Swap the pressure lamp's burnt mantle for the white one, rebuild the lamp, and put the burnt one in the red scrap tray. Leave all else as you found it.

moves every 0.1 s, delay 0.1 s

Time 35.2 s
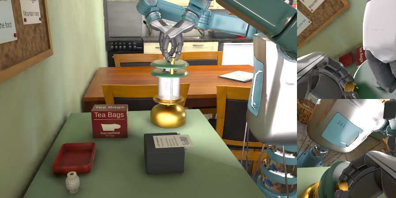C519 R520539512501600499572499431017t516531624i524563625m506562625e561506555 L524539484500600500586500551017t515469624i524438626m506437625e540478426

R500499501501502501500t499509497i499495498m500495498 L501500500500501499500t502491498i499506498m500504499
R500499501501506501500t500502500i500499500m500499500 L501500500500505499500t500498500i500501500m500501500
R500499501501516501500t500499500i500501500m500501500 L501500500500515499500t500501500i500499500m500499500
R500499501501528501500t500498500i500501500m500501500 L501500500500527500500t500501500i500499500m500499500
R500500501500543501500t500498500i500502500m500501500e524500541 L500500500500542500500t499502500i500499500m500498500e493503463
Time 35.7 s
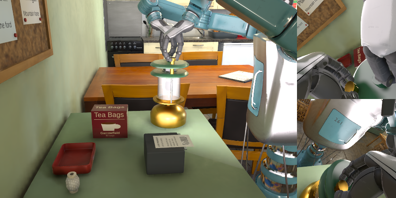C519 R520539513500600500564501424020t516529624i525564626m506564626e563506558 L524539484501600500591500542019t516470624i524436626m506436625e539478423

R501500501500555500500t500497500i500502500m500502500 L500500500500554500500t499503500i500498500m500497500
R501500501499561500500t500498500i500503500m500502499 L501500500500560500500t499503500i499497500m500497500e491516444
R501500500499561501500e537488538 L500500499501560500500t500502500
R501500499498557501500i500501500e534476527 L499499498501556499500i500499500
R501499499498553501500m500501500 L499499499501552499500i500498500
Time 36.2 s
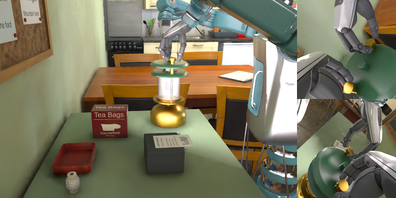C519 R520539513500600502476502403026t516527624i525568626m506567625e578504579 L524539484500600499587499452026t515474624i524433626m506433625e535484399

R501499499499550501500 L499500499501549500500i500499499
R500500499499548501500t500499500i499500500 L498501500500547500500
R500500499499547501500e504470489 L498500500500547500500i500500499e489536498
R500500499499549501500 L498500500500549500500e485550514
R500499499500552501500 L498500500500552499500e486547525
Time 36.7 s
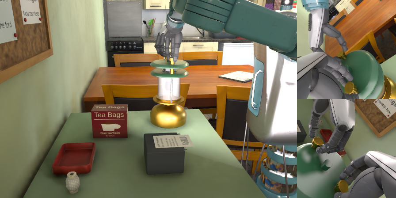C519 R521539513500600501409501459027t516526624i524568626m506567625e586489581 L524539483500600499517499401027t515474624i524432625m506432625e532500388

R499499499500556501500 L499501500500556499500
R500500500500559501500 L500501500500559500500i500501500
R500500500500546501500 L500500501501546500500
R500500499500522500500 L500500501500522500500
L501500500499506501500
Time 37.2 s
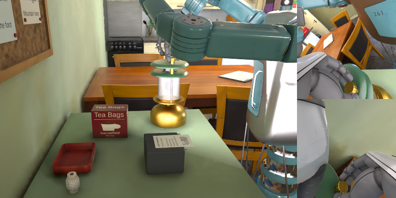C519 R521539512499600501413499550027t515526624i524568626m506567625e578477563 L523539483501600501430501429026t515474624i524432625m506432625e526514406

L501500500
R501500500500500500500
R500500500
Rt500503500i500496500m500497500 Lt500497500i500502500m501503500
R500500500500499499500t500504500i500494500m500496500 L500500500500499500500t500495500i500504500m501505500
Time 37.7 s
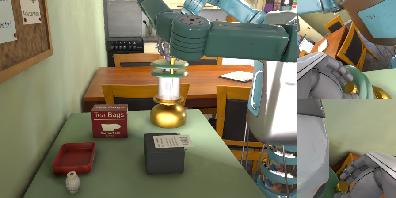C519 R521539512499600501416499554027t515526624i524568626m506567625e577477562 L523539483500600500426500433026t515474624i524433625m506432625e526514408

Rm500495500 L499500499500498501500
R500501500499498500500t500504500i500495500m500495500 Lt500498500i500504500m500505500
Rt500501500i500498500m501500500 L499500500499498500500i500499500m500502499
R500500500500498500500t500505499i499496499m500499499 Lt500494498i500503499m499505498
R500500499500496499500t500510497i499495498m500497498 L500500499500496500500t501487496i499505498m499507497
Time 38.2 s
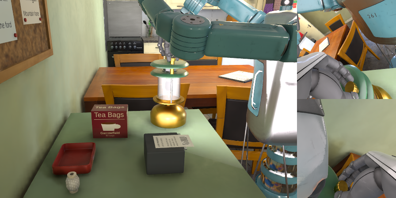C519 R521539512500600500415500552020t516529624i524563626m506563625e578477563 L523539484500600499428500430020t515471625i524435625m507436626e526514407

R500500500500485500500t501512497i499493498m500495498e507502511 L500500499500485500500t501484495i499507498m499508497
R501500500500472500500t501513496i499492497m500494498 L500500499500472500500t501486496
R501500500500458500500 L500500500500457501500i499507498m500508496e505492464
R500500500500448499500 L500500500500447501500t502488497m500508497
R500500500499446500500t501514496i498491497m499493497 L501500500501446500500t502487496
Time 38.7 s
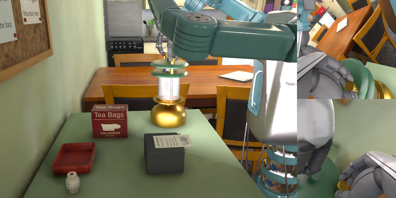C519 R521539512500600500400500507017t516531624i524563625m507563625e582481571 L523539483499600499469498405017t515468624i524436625m506437625e527513398

R500500500499448500500e511527525 L501499499501449500500
R500500501500451500500 L500499499501451500500
R500500501500452500500m500493498 L500500500501452500500
R500500501500452500500 L501500500500452500500e502474515
R499500501500449500500 L501500501500450500500
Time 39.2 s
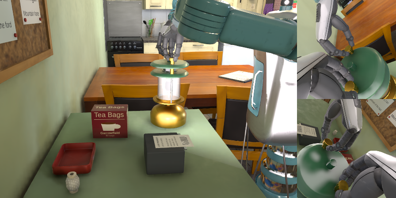C519 R521539513500600500434501425017t516531624i524563625m506563625e586495583 L524539483500600499556499417017t515468624i524436625m506437625e530503390

R499500501500446500500 L500500501500446500500
R499500500500443500500 L500500501500443500500
R499500500500440500500 L500500501500440500500e509471554
R499500500500438500500 L500500501500439501500e520459554
R499500500500439500500 L500500500500439501500e527459554
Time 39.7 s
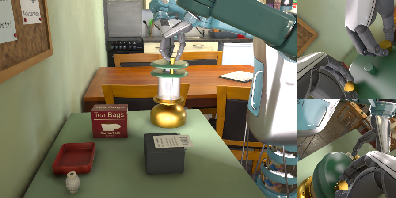C519 R520539513500600500529500404017t516531624i524563625m506562625e571506572 L524539484501600500600499504017t515469624i524437625m506437625e532489410

R500500500500456500500 L500499500500456501500
R500500500501480500500 L500499500500480501500
hold
Lt502487496
Rt500513496i499492498m500494498 Lm500507497
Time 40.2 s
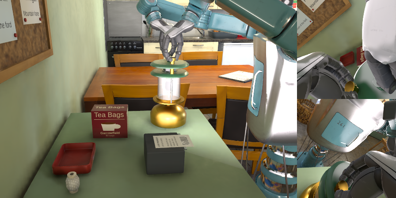C519 R520539513501600499572499431017t516531624i524563625m506562625e561506555 L524539484500600500585501552017t515469624i524437625m506437625e539479426

R500500500501502501500t500506499i500496499m500497499 L500500500500502499500t501494499i499503500m500503499
R500500500501504501500t500499500i500501500m500501500 L500500500500504499500t500501500i500499500m500499500
R500500500501512501500t500499500 L500499500500513500500i500499500
R500500501501523501500t500499500i499502500m500502500 L500500500500524500500t500501500i500498500m500498500
R500500501500538501500t500498500i500502500m500502500e521499537 L500500500501539499500t500502500i500498500m500498500e495500466
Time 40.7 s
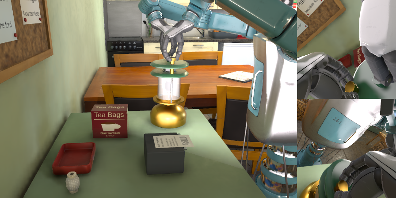C519 R520539513499600501563501422020t515529624i524564626m506564625e562506557 L524539484500600499591500540020t516471624i524435625m506436625e538479424

R500500501500552501500t500497500i500503500m500502500 L500500499501552499500i500498500m500498500
R501500501499560501500m500502500e536493547 L500500499501559500500t499502500
R501500500499562501500t500499500 L500500499500561500500m500498500
R501499499498558501500e535479530 L500499499500558500500
R501500499498553501500 L499500499501553500500t500501500
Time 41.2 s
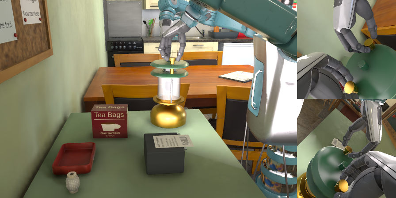C519 R521539513499600503471503404026t515526624i524568626m506567625e577503578 L524539483501600499585499448025t515473624i524433625m506433625e534485400

R501500500498550501500e522470507 L499500499501550499500i500499500e497525472
R500500500499548501500t500499500 L499500500501548499500
R501499499499548501500m500501500 L499499501501547500500e492532495
R500500499499549501500 L499500500501549500500e487546508
R499500499499551501500 L498501500500552499500e486549523
